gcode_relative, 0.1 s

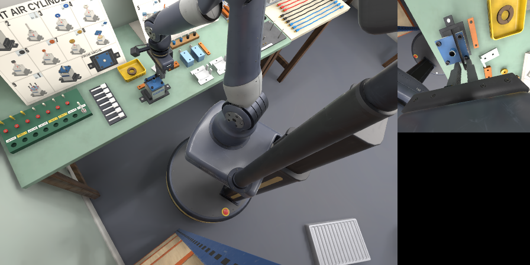R 408 -41 897, 1 0 -100, 92 -39 1, 16. Base. Camera 75 399 1608, 10 -40 -91, -85 -51 13

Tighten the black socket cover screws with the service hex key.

G91 G1 X-1.1 Y-3.0 Z-1.0 A0.0 B0.0 C0.0 S23.8
